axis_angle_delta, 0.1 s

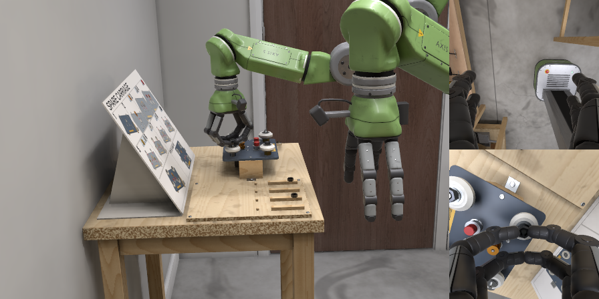R 602 -264 901, 0 0 -100, 88 48 0, 8, tips 19 -12 130, 18 12 131, -18 6 128, -18 -6 128. L 386 364 1009, 0 0 -100, 0 -100 0, 126, tips 18 74 147, 18 -74 147, -18 -74 147, -18 74 147. Base. Camera 584 1164 1336, 2 -95 -30, -100 -1 -5

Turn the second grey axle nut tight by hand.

right position: -0.9 -0.2 0.0; rotation: 0.00 0.00 -1.00 28.1; gripper: 0.0; thumb: 0.0 0.6 -0.3; index: 0.0 -0.9 -0.4; middle: 0.0 -0.3 -0.1; ring: 0.0 0.3 -0.2
left position: 0.0 0.0 0.0; rotation: 0.24 -0.97 -0.03 0.1
base: 0.0 0.0 0.0
